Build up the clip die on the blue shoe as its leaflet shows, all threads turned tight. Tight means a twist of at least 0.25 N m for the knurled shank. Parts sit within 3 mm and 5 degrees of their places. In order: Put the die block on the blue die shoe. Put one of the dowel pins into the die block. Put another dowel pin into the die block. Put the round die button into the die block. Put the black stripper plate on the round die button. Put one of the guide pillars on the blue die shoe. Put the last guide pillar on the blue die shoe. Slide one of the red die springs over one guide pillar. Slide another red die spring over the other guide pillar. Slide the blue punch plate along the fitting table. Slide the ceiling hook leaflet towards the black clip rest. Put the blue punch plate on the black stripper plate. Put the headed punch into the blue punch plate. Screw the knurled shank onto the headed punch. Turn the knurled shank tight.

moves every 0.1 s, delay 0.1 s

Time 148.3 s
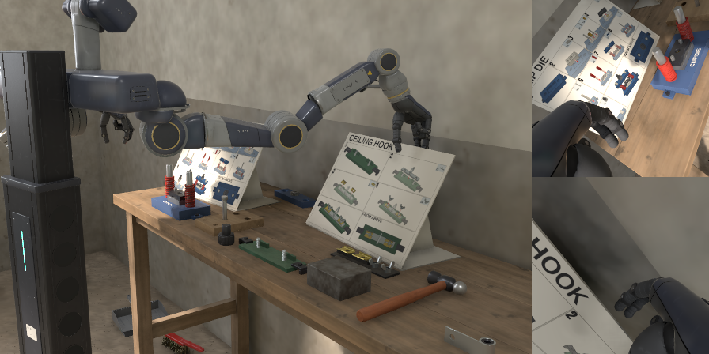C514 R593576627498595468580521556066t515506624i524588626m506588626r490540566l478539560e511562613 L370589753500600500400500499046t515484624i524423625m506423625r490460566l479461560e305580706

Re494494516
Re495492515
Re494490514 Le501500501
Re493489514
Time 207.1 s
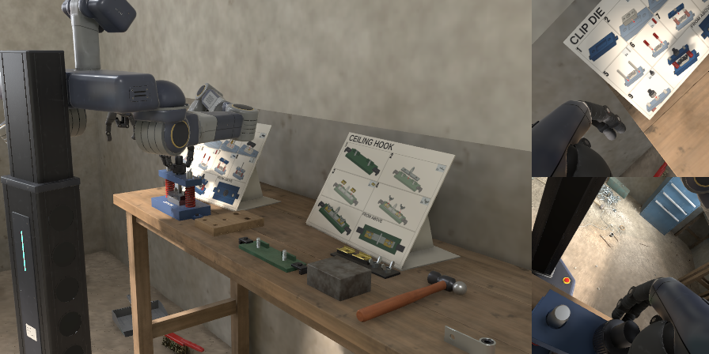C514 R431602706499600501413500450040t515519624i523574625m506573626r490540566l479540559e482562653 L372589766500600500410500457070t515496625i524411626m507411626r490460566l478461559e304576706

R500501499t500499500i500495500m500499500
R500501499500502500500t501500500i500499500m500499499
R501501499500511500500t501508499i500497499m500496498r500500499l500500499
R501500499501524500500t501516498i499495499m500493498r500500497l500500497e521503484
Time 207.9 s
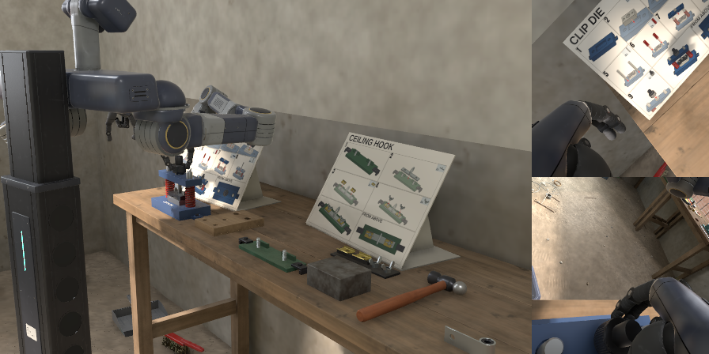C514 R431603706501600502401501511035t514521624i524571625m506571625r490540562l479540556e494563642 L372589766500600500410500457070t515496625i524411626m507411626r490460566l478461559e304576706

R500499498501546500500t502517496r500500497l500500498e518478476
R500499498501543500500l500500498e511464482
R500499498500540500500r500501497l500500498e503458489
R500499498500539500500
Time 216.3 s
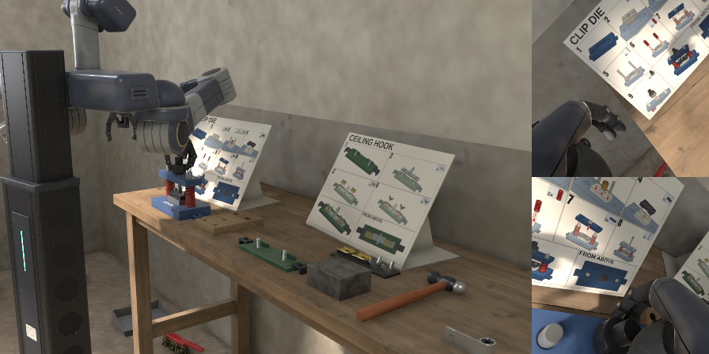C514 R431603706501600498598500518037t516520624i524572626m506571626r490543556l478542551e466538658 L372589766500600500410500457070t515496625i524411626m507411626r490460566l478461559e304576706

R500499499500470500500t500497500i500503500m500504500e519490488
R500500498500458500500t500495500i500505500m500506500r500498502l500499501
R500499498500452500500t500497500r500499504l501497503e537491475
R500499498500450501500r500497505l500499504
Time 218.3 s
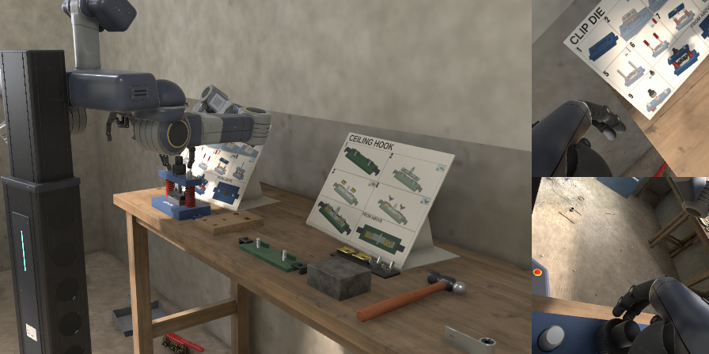C514 R431602706499600501403499475048t515515624i524578626m506579626r490540566l479539560e489563647 L372589767500600500410500457070t515496625i524411626m507411626r490460566l478461559e304576706

R501499499500486499500
hold
hold
hold
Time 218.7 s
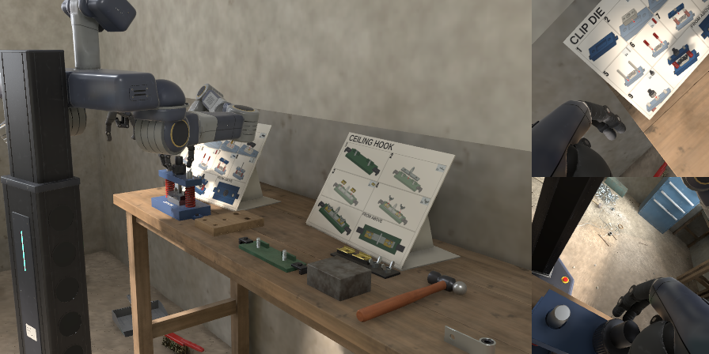C514 R431602706499600501413500452048t515515624i524578626m506579626r490540566l479539560e483562652 L372589766500600500410500457070t515496625i524411626m507411626r490460566l478461559e304576706

R500500498t500504500i500495500m500495500
R500501498t500505500m500494500e500498500
Rt500505500i500494500m500494500e500497500
R500500499t500504500i500494500m501494500
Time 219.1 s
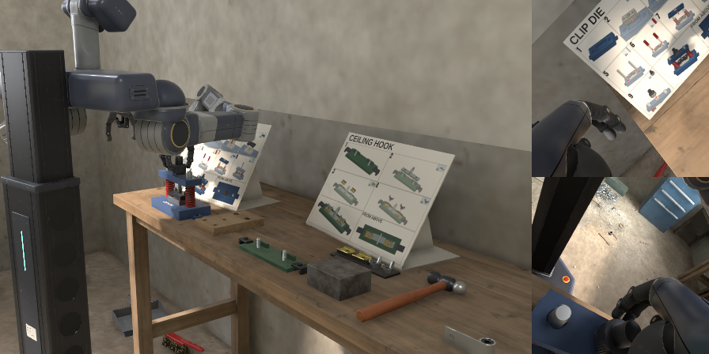C514 R431603706499600501412500452040t515519624i524574626m506574626r490540566l479539560e483562652 L372589766500600500410500457070t515496625i524411626m507411626r490460566l478461559e304576706

R500500499t500499500i500494500m501494500
R500501499500502500500t500503500i500498500m500497499
R501501499500512500500t501511498i499496499m499495498r500500498l500500498
R501501499501524500500t501519496i499493498m499493497r500500497l501500497
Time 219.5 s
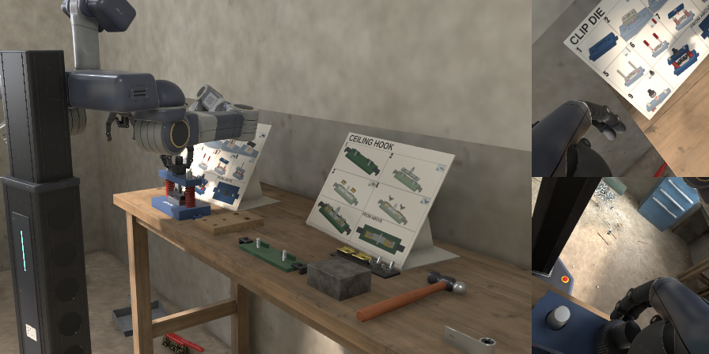C514 R431603706499600501411500455037t515519625i524571626m506571626r490540566l479539560e483562652 L371589766500600500410500457070t515496625i524411626m507411626r490460566l478461559e304576706

R501500498501536500500t502520496i499491498m500491497r500500497e529505475
R500500498500546500500t502520496i499489498m500489497r500500497l501501497e533500468
R500500498500550500500r500500497
R501500498500549500500r500500497l500500498e525487470
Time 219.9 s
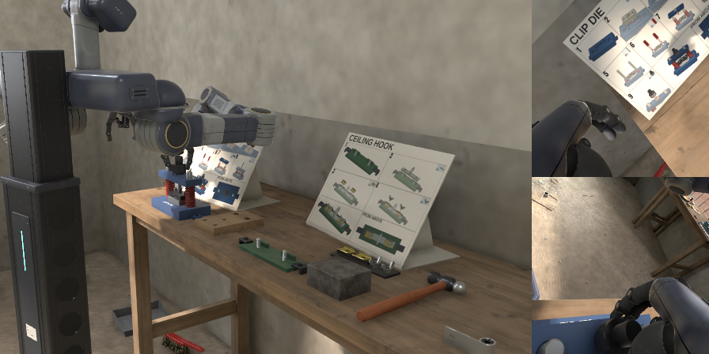C514 R431603706501600502401501513034t514521624i525570626m506571626r490540562l479540556e495563642 L372589766500600500410500457070t515496625i524411626m507411626r490460566l478461559e304576706

R500500499501546500500t504519495i498490497r500500497l500500498e517474477 L500499499
R500500499501542500500e509464484
R501500498500540501500r500501497l500501498
R501500498500539500500
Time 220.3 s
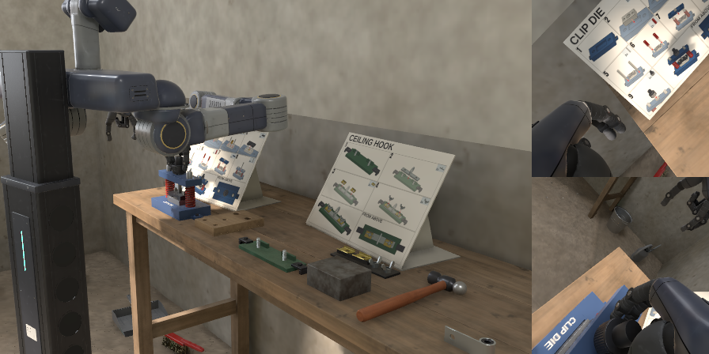C514 R431603706502600501431500572034t514521624i524570625m506571626r490540559l479540553e503553632 L372589766500600500410500457070t515496625i524411626m507411626r490460566l478461559e304576706

R500500498500538500500e491475505
R500500497500539500500t503519496r500501499l500501499e491500513
R500500498500542499500e487509522
R500500498500546499500
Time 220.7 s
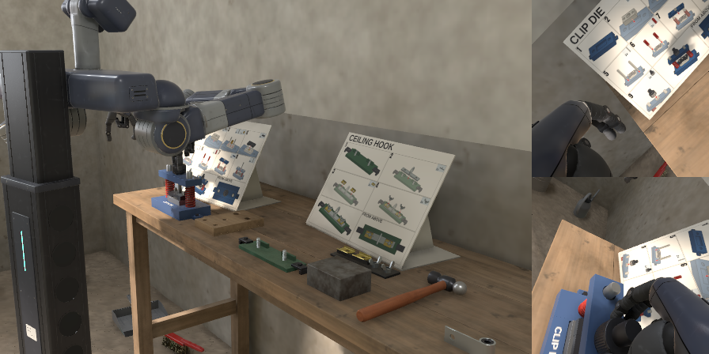C514 R431603706501600500483500599034t515522624i524571625m506571626r490541557l478541552e500544633 L372589767500600500410500457070t515496625i524411626m507411626r490460566l478461559e304576706

R500500498500549499500i498489498r499501499e469492533
R500500498499550499500e463491534
R500500498499551499500e458491533
R500500498499551499500e457494530
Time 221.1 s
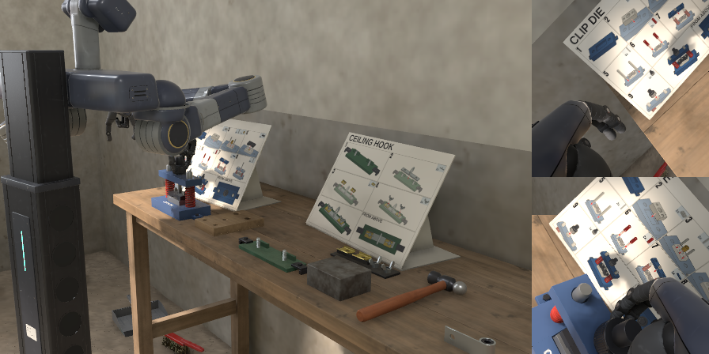C514 R431603706501600499554500584034t515522624i524571626m506571626r490542556l478542551e488542646 L372589766500600500410500457070t515496625i524411626m507411626r490460566l478461559e304576706

R500500498499551499500e457497526
R500500498499544499500e462495519
R500500497499533499500e472493511
R500500497500520500500
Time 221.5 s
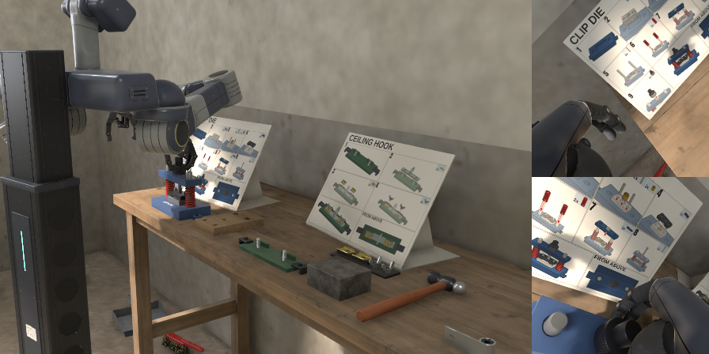C514 R431603706500600498595500530034t515521624i524570626m506571626r490542556l478542551e471539656 L372589766500600500410500457070t515496625i524411626m507411626r490460566l478461559e304576706

R500500498500509500500
hold
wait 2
R500499498t501510498i499495499m500495498
R500499498500498500500t499500500i500499500m500499500
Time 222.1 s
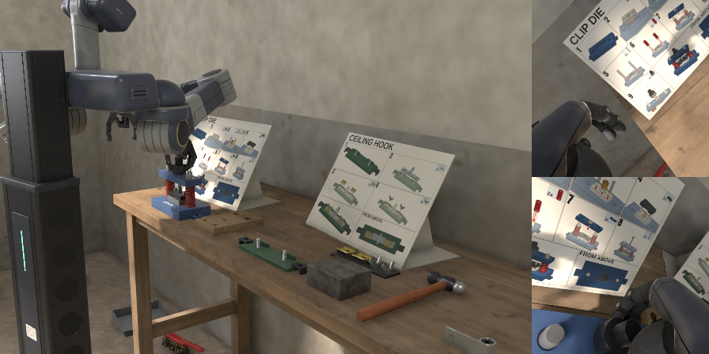C514 R431603706500600498598500518034t515521624i524570626m506571626r490542556l478542551e466539658 L372589766500600500410500457070t515496625i524411626m507411626r490460566l478461559e304576706

R500499498500488500500t500498500i500501500m500501500
R500499498500476500500t500498500i500503500m500503500e514492491
R500499498500464500500t500497500i500504500m500504500
R500499498500455500500t500494500i500507500m500507500r500499502l500499501e532490479
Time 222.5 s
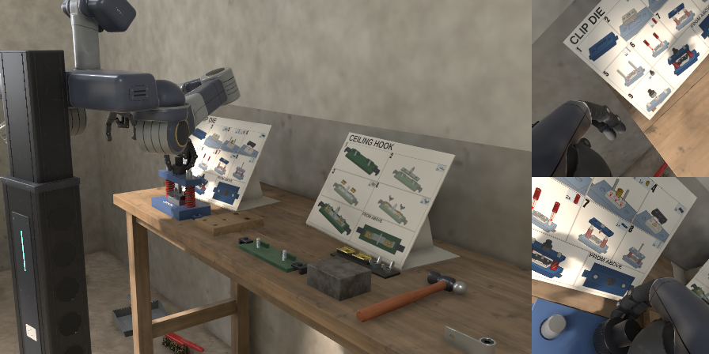C514 R431603706501600498593500536039t515519625i524573626m506573626r490542556l478542551e470537656 L372589766500600500410500457070t515496625i524411626m507411626r490460566l478461559e304576706

R500499499500451501500t500497500i500505500m500505500r501497503l500500503
R500499499500450501500r500499506l500499504e540498470
R500499498501450501500i499500500r500500504
R500498498501451501500m500499499r500500503l501497504e537511468
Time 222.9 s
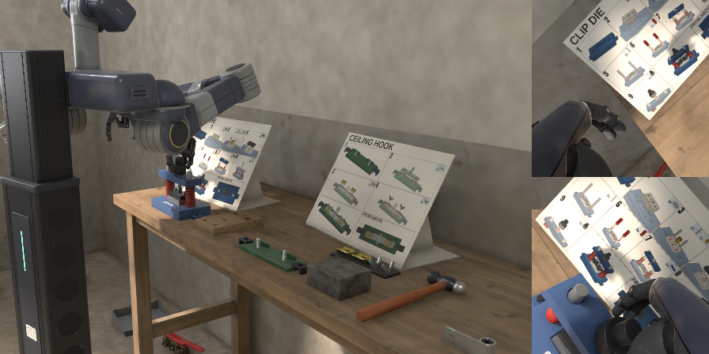C514 R431603706502600498546501589049t515515624i524579626m506579626r490540560l478541554e485534645 L372589766500600500410500457070t515496625i524411626m507411626r490460566l478461559e304576706

R500499499501454500500r500500502l501498503
R500499499501458501500r500500502l501499503e524517477
R501499500500461501500r500500502
R501499500500463501500r500500502
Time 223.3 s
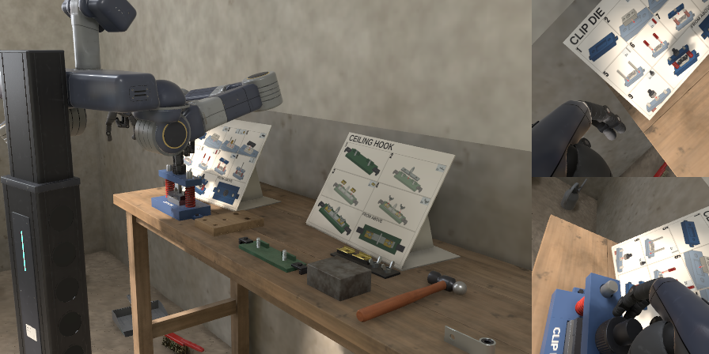C514 R431603705503600500477500597048t515515624i523579626m506578625r490540564l479539558e499540633 L372589766500600500410500457070t515496625i524411626m507411626r490460566l478461559e304576706

R501499499500463501500r500500502
R501499499500461500500
R501499499501458500500
R500500499500455500500
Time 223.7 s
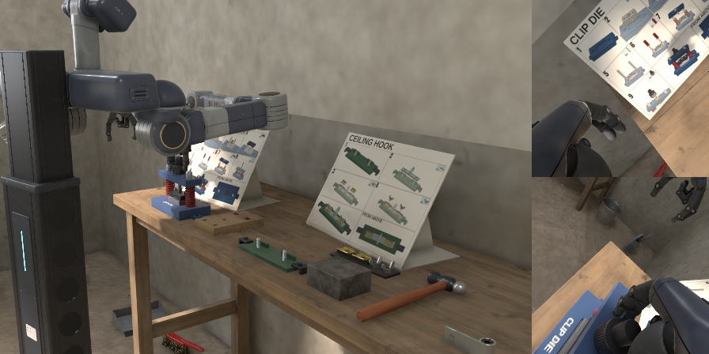C514 R431603706502600501428501569048t515515624i523579626m506578625r490540566l479539559e503553631 L372589766500600500410500457070t515496625i524411626m507411626r490460566l478461559e304576706

R500500499500452500500
R500500499500450500500e472511533
R500499498500449500500
R500499498501456500500e467495532
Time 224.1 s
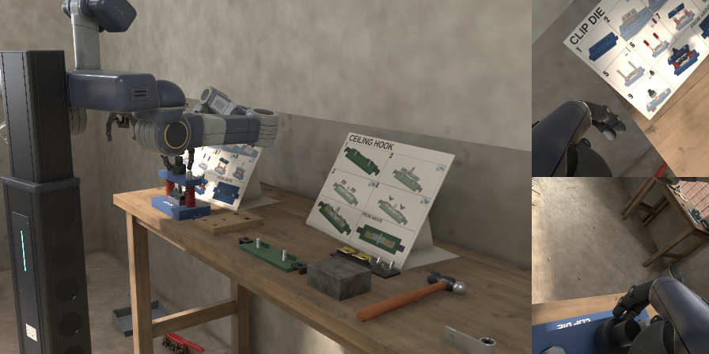C514 R431603706500600501400500494048t515515624i523579626m506578625r490540566l479539559e491564646 L372589767500600500410500457070t515496625i524411626m507411626r490460566l478461559e304576706

R500499499501468500500
R500499498500480499500
hold
hold
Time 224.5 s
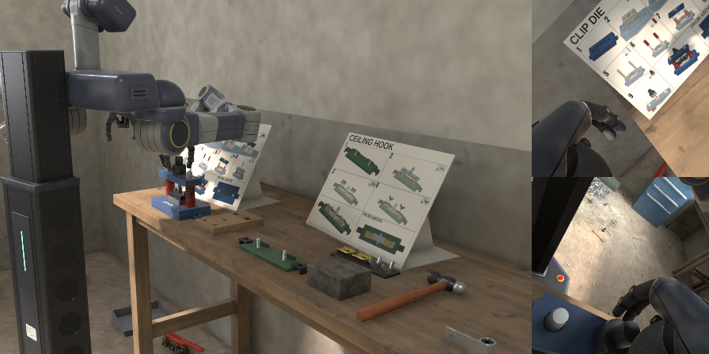C514 R431603706498600501411499454048t515515624i523579626m506578625r490540566l479539559e484562652 L372589767500600500410500457070t515496625i524411626m507411626r490460566l478461559e304576706

R501499499501500500500
hold
hold
R500500499t500505500i500494499m500495500
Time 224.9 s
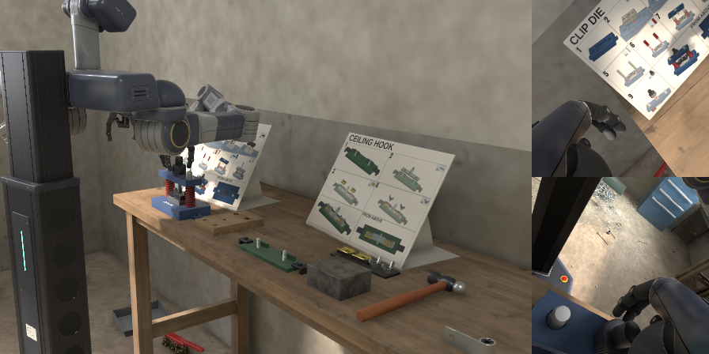C514 R431602706499600502412500453048t515515624i523579626m506578625r490540566l479539559e483562652 L372589766500600500410500457070t515496625i524411626m507411626r490460566l478461559e304576706

R500501499
Rt500505500i500494500m500496500
R500501498t500504500i500496500m500496500
R500501498t500499500i500496500m500496500
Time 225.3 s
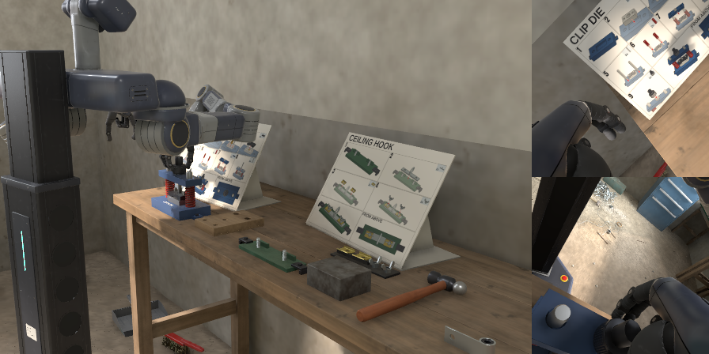C514 R431603706499600502412500453038t515519625i523573625m506573625r490540566l479539559e483562652 L372589766500600500410500457070t515496625i524411626m507411626r490460566l478461559e304576706

R500501498500502500500i500501500m500499500
R501501498500512500500t500508498i500497499m500498499r500500499
R501500499500524500500t501517497i499494499m500496499r500500497l500501498e519503485
R501500499500536500500t502521496i499490498m500492498l501500497
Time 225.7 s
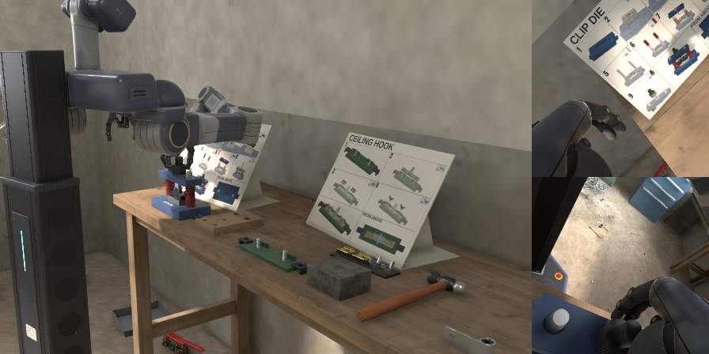C514 R431604706499600502406500465036t515520624i524571625m506572625r490540565l479539559e485563650 L372589767500600500410500457070t515496625i524411626m507411626r490460566l478461559e304576706

R500499498500545500500t502519496r500500497l501500497e531500470
R500499498500549500500i499489498m500491497r500500497l501501498
R500500498500549500500t503518496r500500497l500500498e525486470
R500499499501546500500m500490497r500500497l500500498e517473477
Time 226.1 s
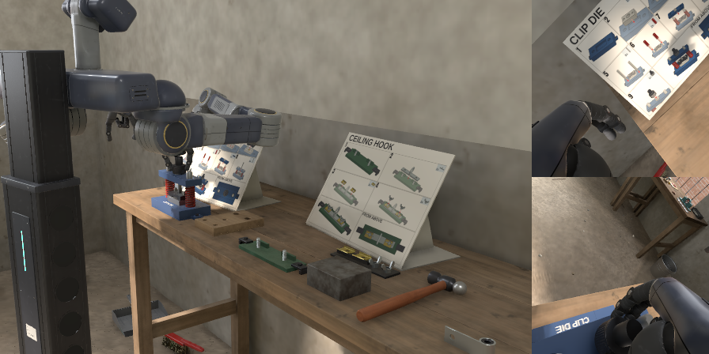C514 R431604706501600501405500532034t514522624i524571625m506572625r490540561l479540555e498563638 L372589766500600500410500457070t515496625i524411626m507411626r490460566l478461559e304576706

R500499498501542500500e509463484
R500500498500540500500r500501497l500501498
R500500498500538500500
R500500498500537500500e492478505
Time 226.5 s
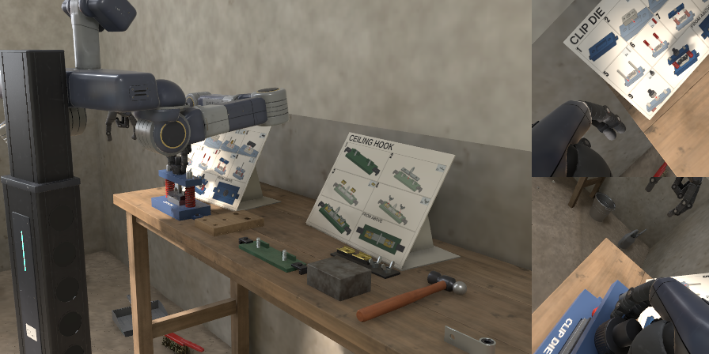C514 R431604706501600501443500582034t515522624i524571626m506571625r490541558l479540553e503549631 L372589766500600500410500457070t515496625i524411626m507411626r490460566l478461559e304576706

R500500498500540499500r500501499l500501499e490502515
R500500498500544499500e484507524
R500500498500547499500
R500500498500549499500t504518496r499501499l500501499
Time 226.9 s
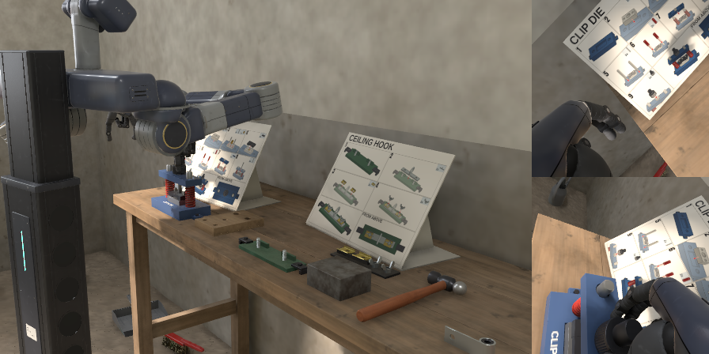C514 R431604706501600500502500600034t515522624i524571626m506572625r490542557l478541552e498545636 L372589767500600500410500457070t515496625i524411626m507411626r490460566l478461559e304576706

R500500498500551499500e462493535
R500500498499551499500e457490533
R500500499499550499500
R500500498499550499500e456497526
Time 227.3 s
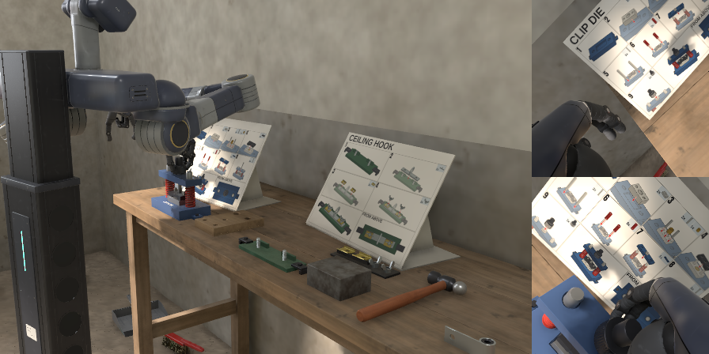C514 R431604706500600499571501571034t516522624i524571626m506571625r490542556l478542551e483542650 L372589766500600500410500457070t515496625i524411626m507411626r490460566l478461559e304576706

R500500498499544499500e461487517
R500499498499532499500e470489511
R500499498499519499500e483496506
hold
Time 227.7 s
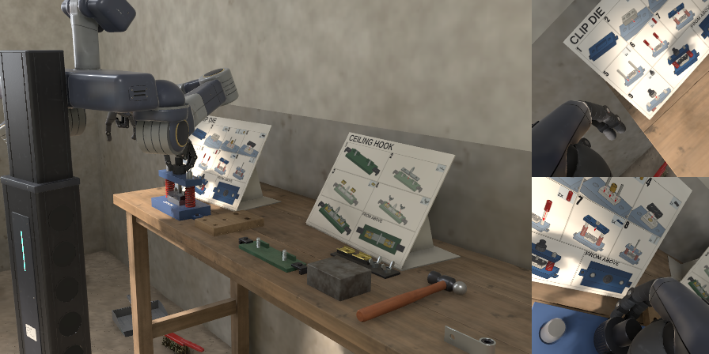C514 R431604706500600498598500521034t516522624i524571626m506571625r490542556l478542551e468538657 L372589767500600500410500457070t515496625i524411626m507411626r490460566l478461559e304576706

R500499498500501500500
hold
Rt501518496m500492498r500501499
Rt501509499i499495499m500496499
Rt500499500i500501500m500500499r500499500
R500498498500493500500t500498500i500502500m500502500r500499501
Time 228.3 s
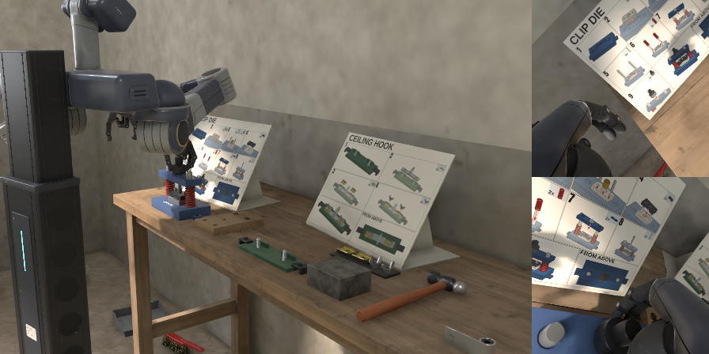C514 R431604706500600498598500518035t517521625i524572626m506571625r490543556l478542551e466538658 L372589766500600500410500457070t515496625i524411626m507411626r490460566l478461559e304576706

R500498498500482500500t500498500i500503500m500503500
R500499499501469500500t500497500i500503500m500504500e519490488
R500500499501458500500t499496500i500505500m500505500r500499502l500499502
R501499498500452500500r500500504l500499503e535491476
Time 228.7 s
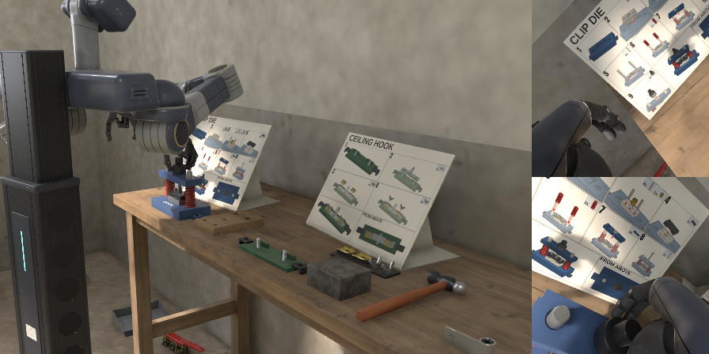C514 R431603706501600498586500551043t517518625i524576626m506575625r490542557l478542551e471536655 L372589766500600500410500457070t515496625i524411626m507411626r490460566l478461559e304576706

R500499498500450501500i499502500r500499503l501498506
R500499498500450501500t499499500r500499506l501499504e539501469
R500499498500451500500l500500503
R500498499501453500500r500500504l500500502e533512470
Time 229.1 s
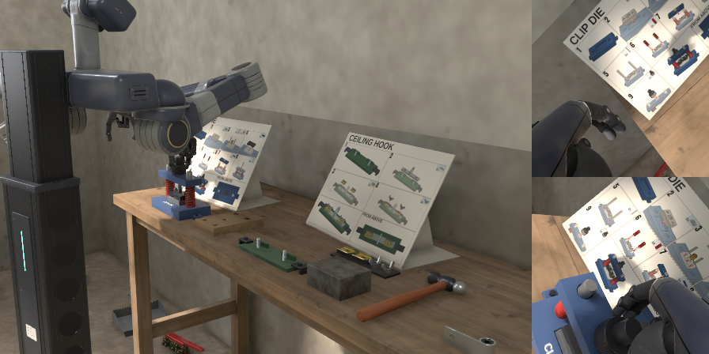C514 R431603705502600499527501596048t516515625i524578626m506578625r490540563l478540557e487534643 L372589766500600500410500457070t515496625i524411626m507411626r490460566l478461559e304576706

R500499499501457501500r500500502
R501499499500460501500
R501499500500462501500r500500501l501500501e517525487
R500499500500463501500
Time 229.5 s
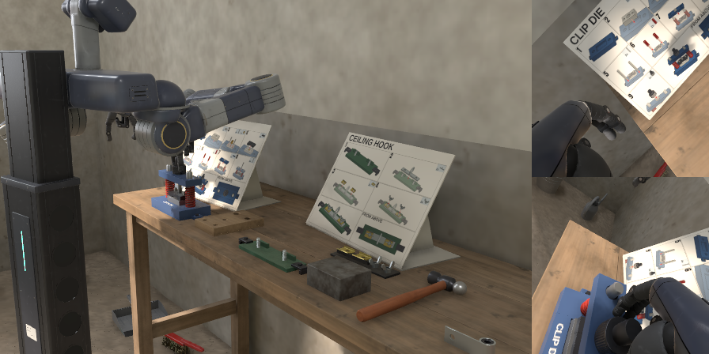C514 R431603705503600500463501593048t515515625i524578626m506578625r490540565l478540558e500540632 L372589766500600500410500457070t515496625i524411626m507411626r490460566l478461559e304576706

R500499499500462501500l500499501
R501500499500459500500
R501500499500457500500
R500500498501454500500
